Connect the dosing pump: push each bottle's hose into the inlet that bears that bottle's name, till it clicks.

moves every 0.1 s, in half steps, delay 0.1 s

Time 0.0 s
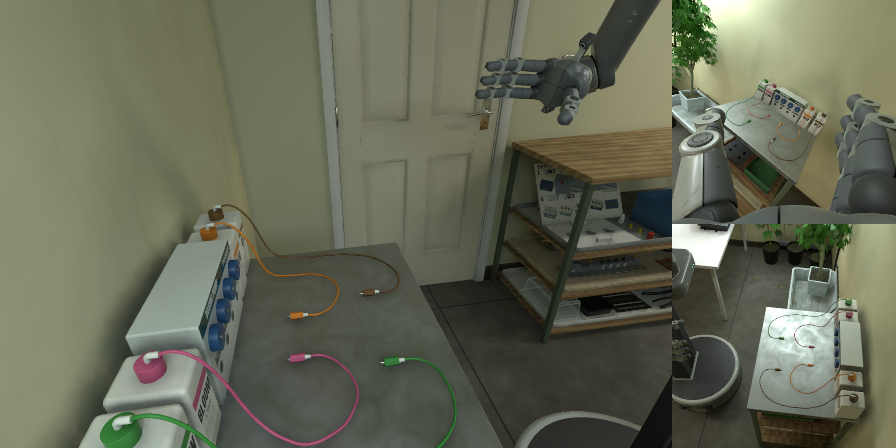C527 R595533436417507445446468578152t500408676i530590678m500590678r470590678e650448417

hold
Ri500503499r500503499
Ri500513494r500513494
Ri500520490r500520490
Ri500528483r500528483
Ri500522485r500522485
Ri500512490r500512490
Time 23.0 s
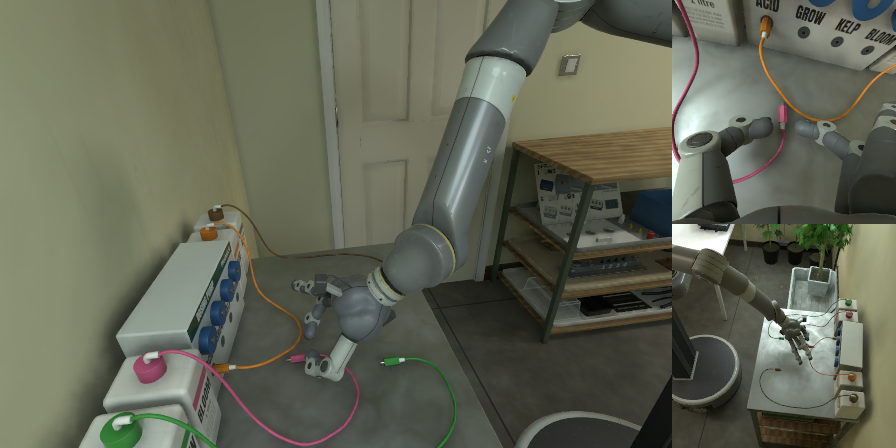C527 R480620360429570504490484598026t500475657i530623659m500523660r470625657e575490388

R492524502
R498514499
hold
R502502501
Rt500499501
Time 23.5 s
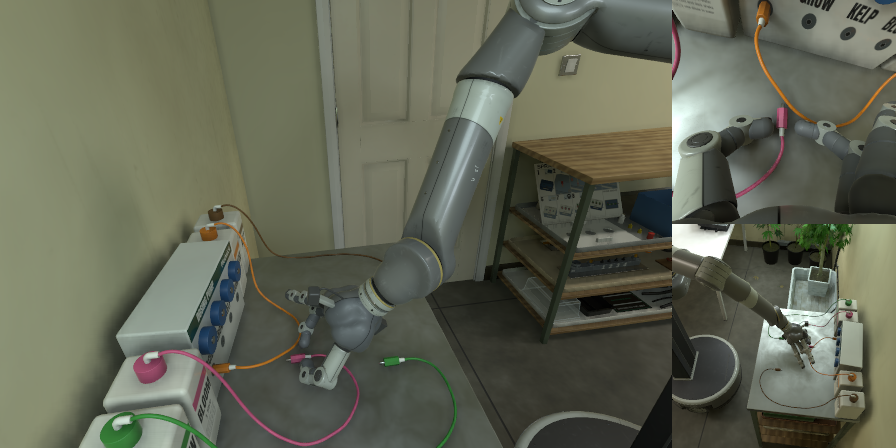C527 R477626361429570503489484598025t500475657i530623659m500523660r470625657e573495389

Rt500503501i500502498m500496500
Rt500504501m500495500
Rm500495500
Rt500504500m500495500
Rt500503500m500495500
Rt500503500m500495500
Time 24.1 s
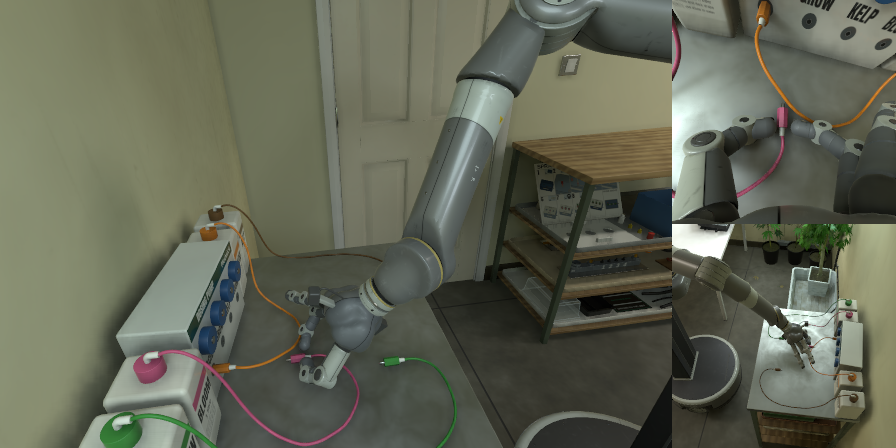C527 R477626361429570503489484598017t500478658i530622660m500519660r470625657e573495389

Rt500503500m500495500
Rt500504500m500495500
Rt500504500m500495500
Rt500505497i500501499m500491495r500497503
Rt500510493i500498502m500482488r500493506
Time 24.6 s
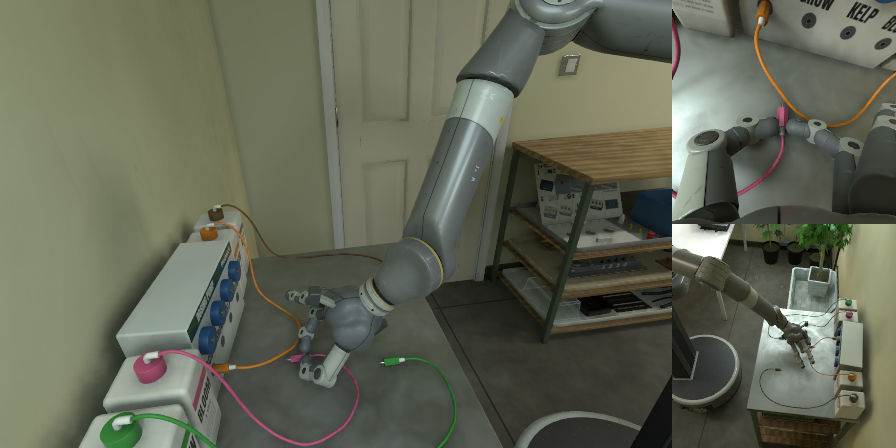C527 R477626361429570503489484598008t500482658i530622660m500513661r470625657e573495389

Rt500515489i500494505m500475481r500493506
Rt500515490i500492506r500492506
Rt500517490i500491507m500473482r500492506
R500498500i500493505m500473481r500492506
R500478500i500493505r500492505
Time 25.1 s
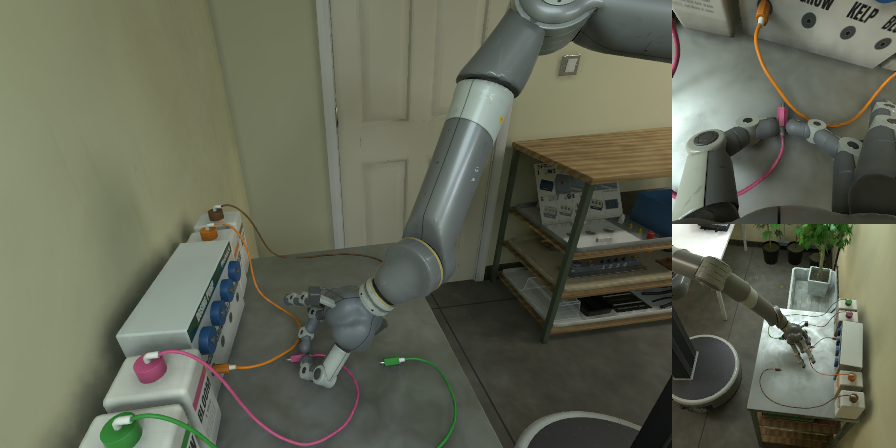C527 R477626361429570503489484598007t500482658i530614666m500512660r470616664e573495389

R497456501i500496502r500492505
R491436518498502503500t500516490i500497502m500475482r500492505
R486432541494504506500t500513493i500496502m500480487r500492505
R476452568489506510500t500509495i500493504m500485491r500492505
R467482585487510513500i500495503r500492504
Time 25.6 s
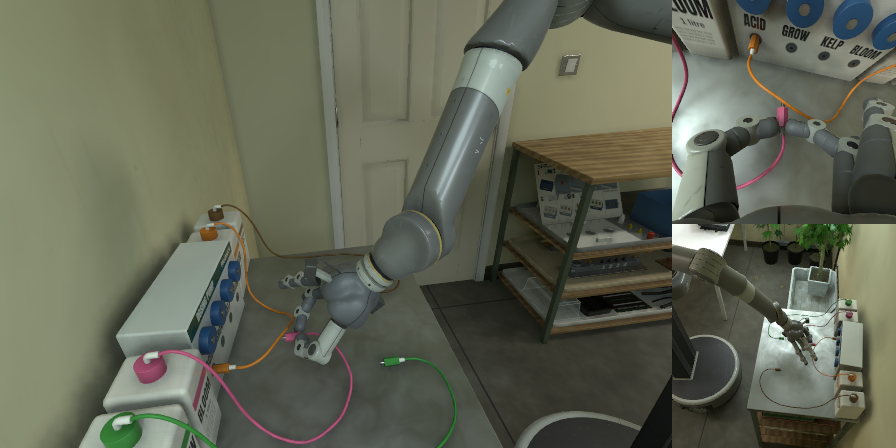C527 R476613366427568503491485598007t500482658i530607671m500512661r470604672e577486391

R462500597486510515500t500511494i500496502m500482489r500496502
R459504593484510514500t500513493m500480487
R451512576487508513500t500514491m500478485r500498501
R444522554491506511500t500516490i500498500m500475483
R448528529t500517489i500498501m500473481
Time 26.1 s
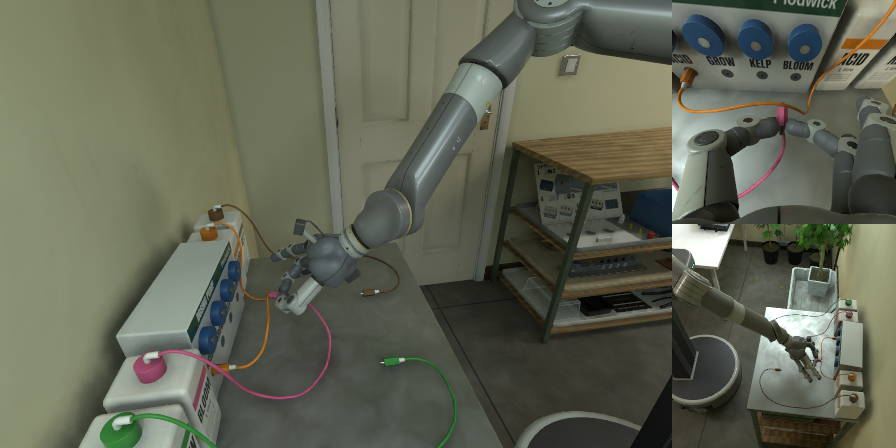C527 R465612389420560502501498600007t500482658i530600674m500512661r470598675e585499410

R460524510498502503500i500497501r500499500
R479512499i500496502
R494502498i500497501r500499500
Rt500516490i500497501m500475482r500499500
Rt500513493i500496501m500480487r500496501
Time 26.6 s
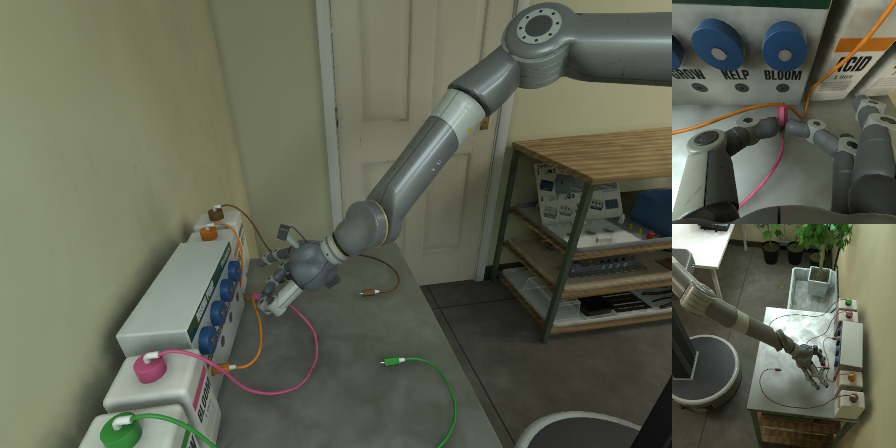C527 R456616393418557502502500600007t500482658i530596676m500512661r470595676e583509410

R503500499t500509495i500495502m500485491r500495502
R517498499500500496500t500508495i500498501m500486491r500498501
R532496502500500488500i500501500r500501500
R547492501500500486500t500509495m500485491
R556490502501498484500t500511494i500502499m500482489r500502499
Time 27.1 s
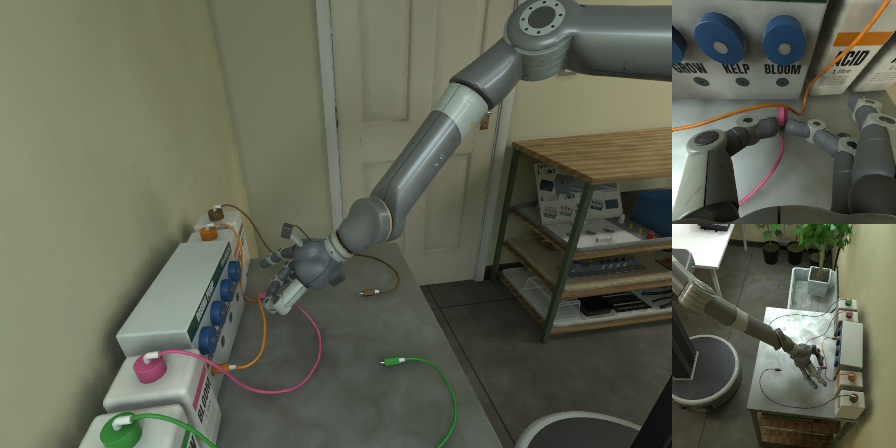C527 R460616393420561502503500600007t500482658i530592678m500512661r470592677e583505409

R562492504500498481500t500512493m500480487r500502499
R560492503500500478500t500514492m500477485
R561492501500500478500t500516490i500501499m500475482
R558490502500500481500t500517489m500473480
R548492502501498484500
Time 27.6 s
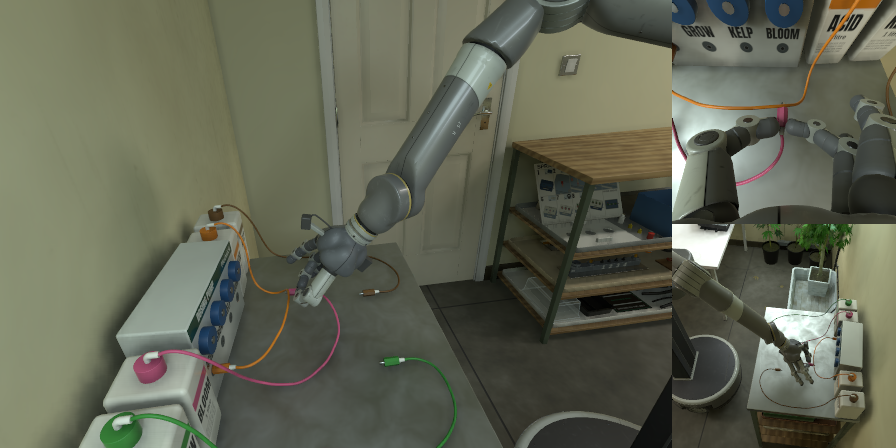C527 R476614394432573501502500600007t500482659i530594677m500512661r470594676e585487405

R536494504500498488500
R518498502500500493500t500516490m500475482
Rt500514491i500499501m500477484r500499500
R500500500t500511494i500496502m500482489r500497501
Rt500508495i500497502m500486491
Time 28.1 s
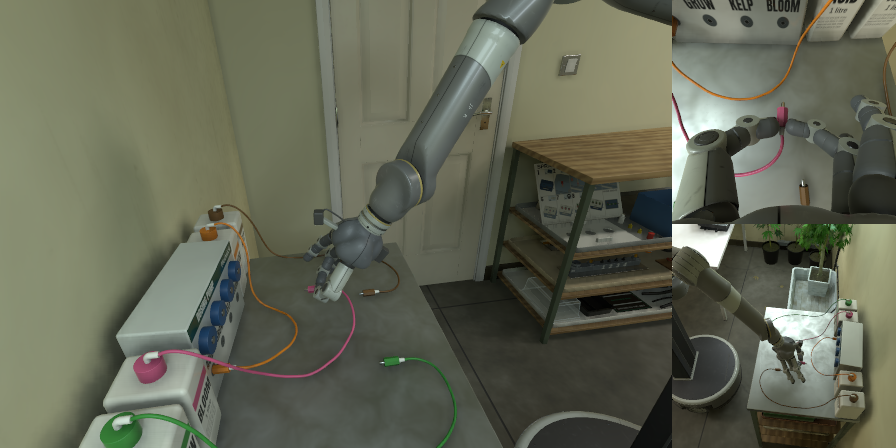C527 R484613394438579501501500600007t500482659i530594676m500512661r470594676e586480401

Ri500499500r500500501
R494498498499500502500i500502499r500501500
R479498499500500507500
R462498500500500514500
R446498496500500522500r500501499
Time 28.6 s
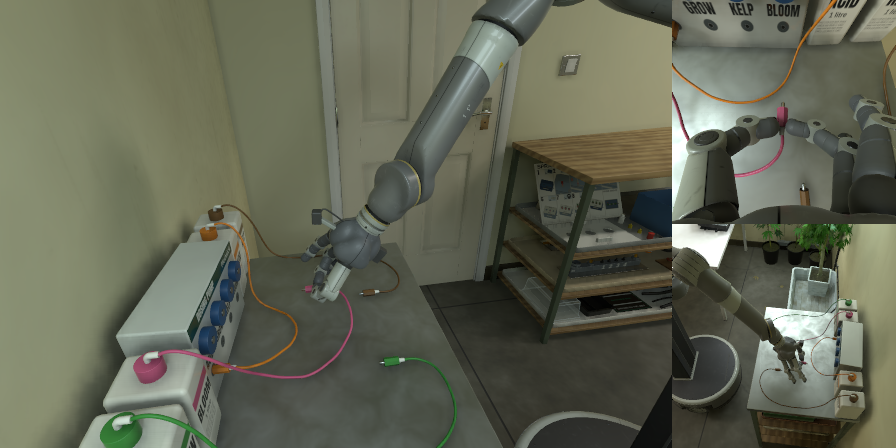C527 R482613394436577501501500600007t500482658i530593677m500512661r470593677e586481402

R435498498501502524500t500510494i500501500m500484490r500502499
R433504497499502523500t500512493m500481488
R436508497499502521500t500513492m500479486
R443514497499502516500t500515491m500476484
R452516498501500513500t500516490m500474482
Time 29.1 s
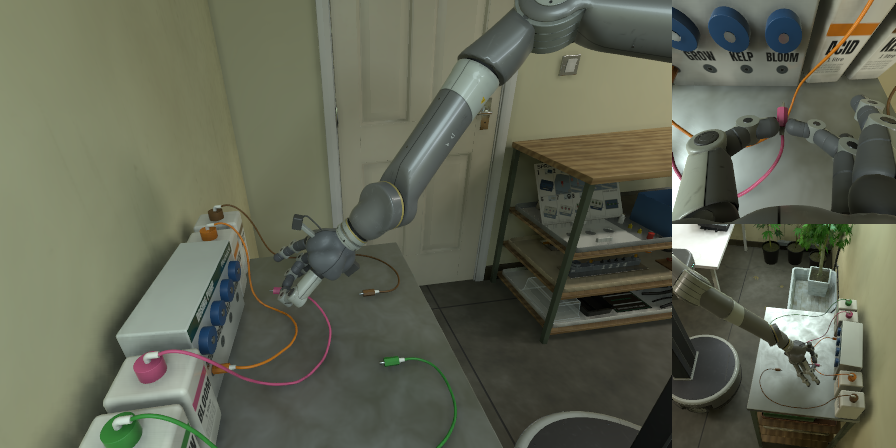C527 R465613394423564502502500600007t500482658i530594676m500512661r470594676e585498409

R463516498501500510500t500517489m500473480
R475512498500500507500
R488506500m500474481
Rt500513492i500498501m500479486r500498501
Rt500510494i500495502m500484490r500495502
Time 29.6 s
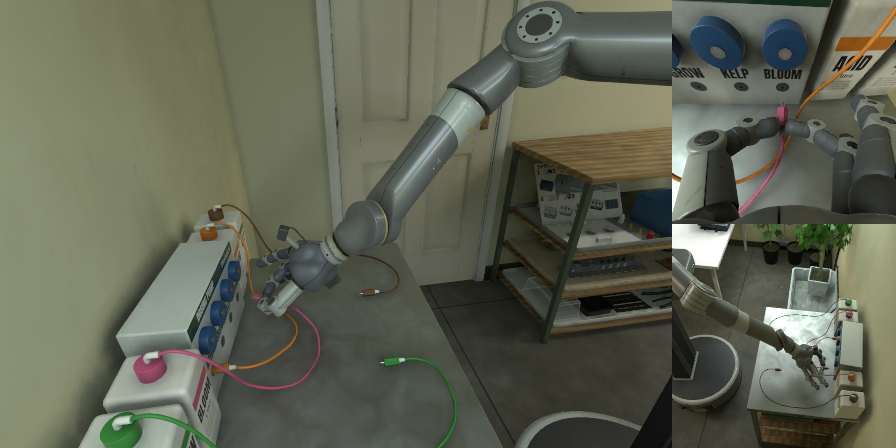C527 R456617393418558502503500600007t500482659i530594677m500512661r470595676e582509409

Rt500508495i500497501m500486491r500497501
R496500500i500499500r500499500
R482500498i500502499r500502499
R473502497
R475502498
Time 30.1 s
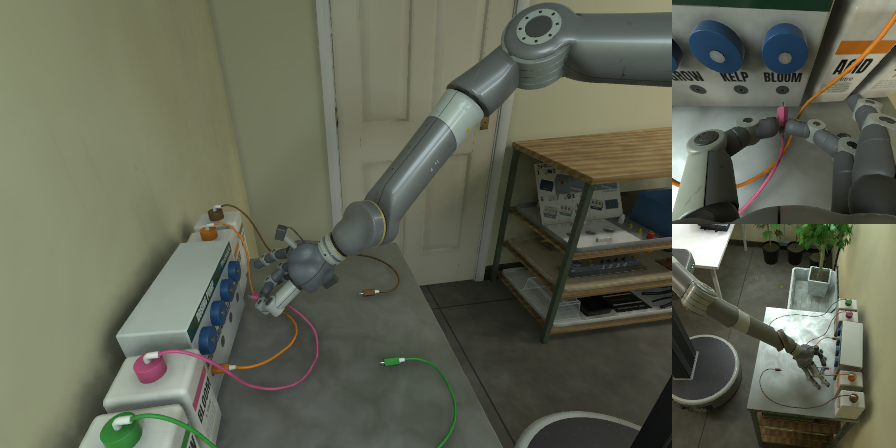C527 R454617393418558502503500600007t500482658i530591677m500512661r470592677e581510408

R481500497i500502499r500502499
R486498500
R490498501501500503500
R496498500500500507500t500509495m500485491
R496496500499500509500t500511494i500501500m500482489
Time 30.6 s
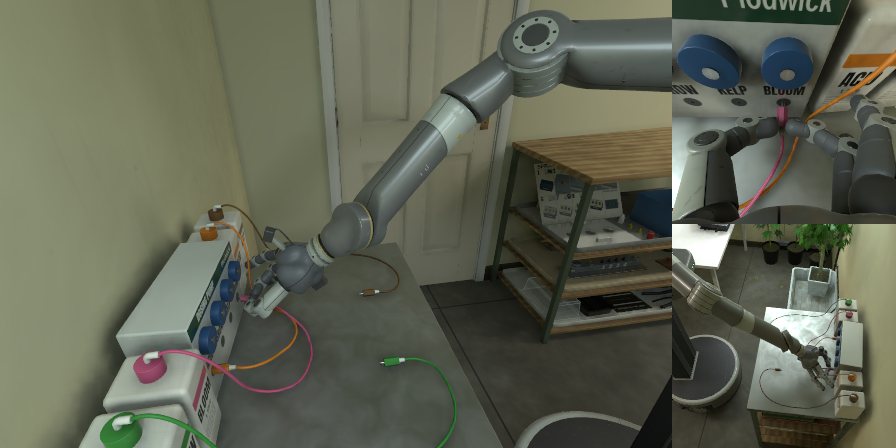C527 R449617393418557502502500600007t500482658i530594676m500512661r470594676e579512405

R494494501499498513500
R494490501500498519500i500499500
R493492500500498522500t500513493i500499500m500480487
R490492501501498520500t500514492m500478485
R492494502501500513500t500516491i500501500m500475483
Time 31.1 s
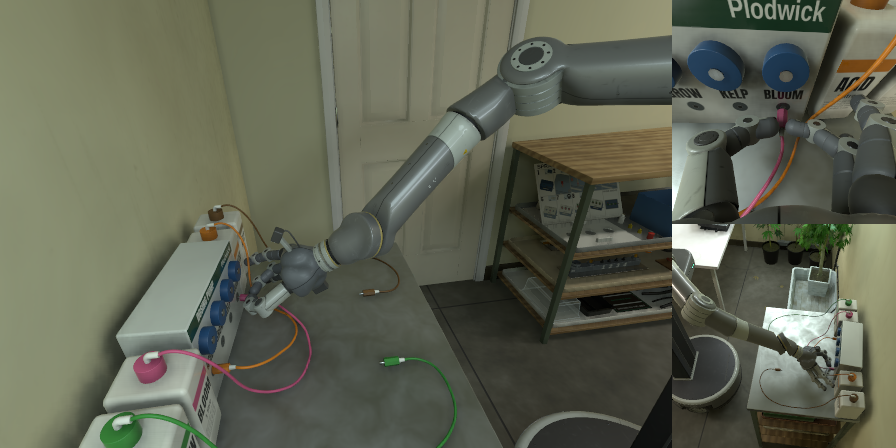C527 R449616393411546501501500600007t500482658i530593676m500512661r470594676e585523413

Rt500517489m500473481
R498498499499500502500
Rt500518488m500474482
R497500501t500517489m500476483
R498500499501500503500t500509495m500487493
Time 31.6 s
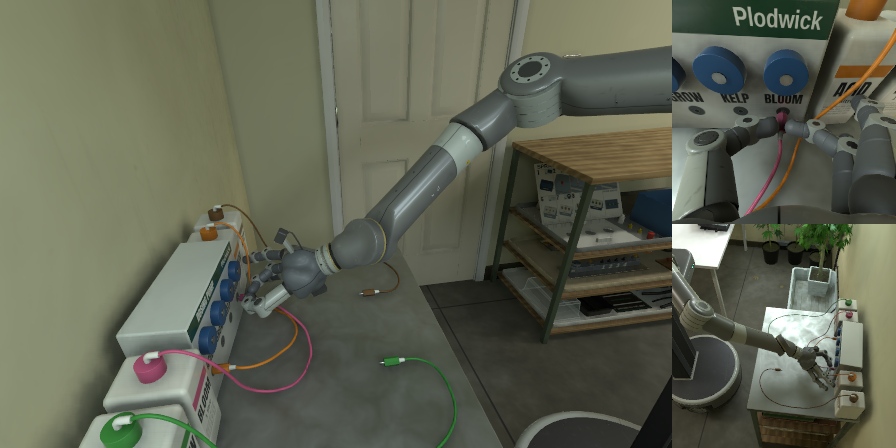C527 R448615393409541501501500600007t500482659i530595676m500511660r470594676e587527415

R500500500500500504500t500499500m500499500
R500500500500500512500t500498500m500501500
R500500500500500519500t500497500m500503500
R503504499500502522500t500495500m500505500
R506506499500502522500t500497500i500510495m500506500r500510495
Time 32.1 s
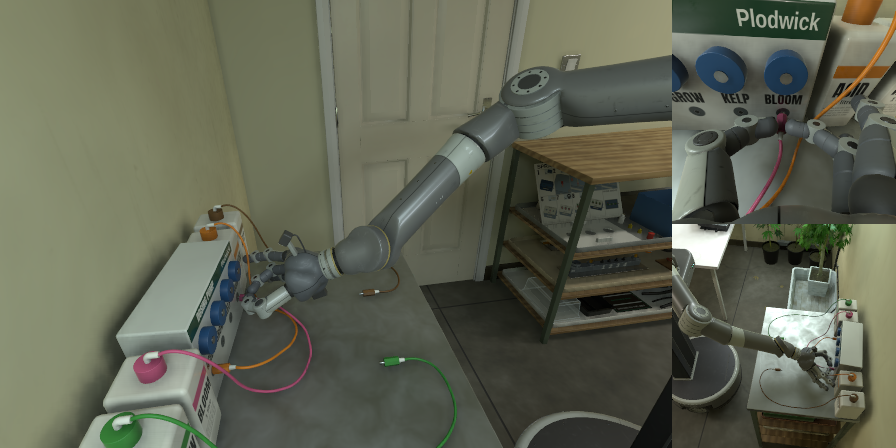C527 R448615393406533501501500600009t500480659i530595676m500512660r470594676e590535417

R508510498499500521500t500500499i500519490r500520489
R510514499500500519500i500523486
R510512499t500502499r500515490
R506506499500500504500i500509493r500512491
Ri500508493r500510492
